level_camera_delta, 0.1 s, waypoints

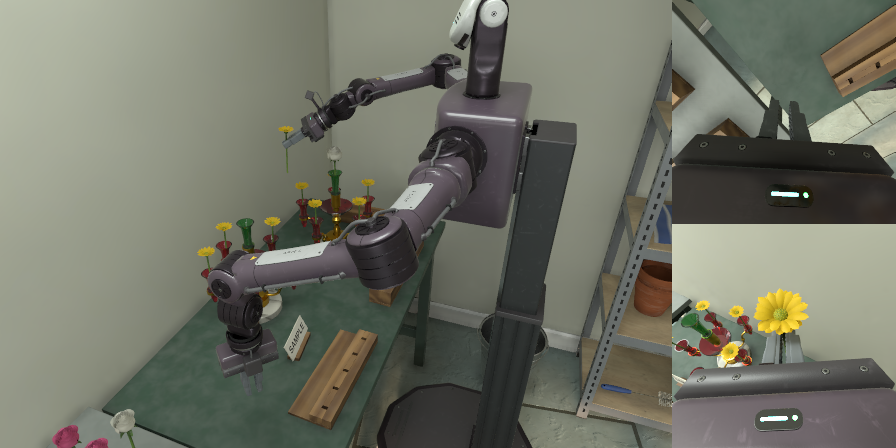R -170 554 1451, -85 50 -13, -15 0 99, 5. L -193 793 693, 0 100 0, 90 0 44, 12. Base. Camera 984, -1 51 86, 100 3 0

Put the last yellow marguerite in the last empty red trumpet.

R490530410500499500502 L500500500 B500500500
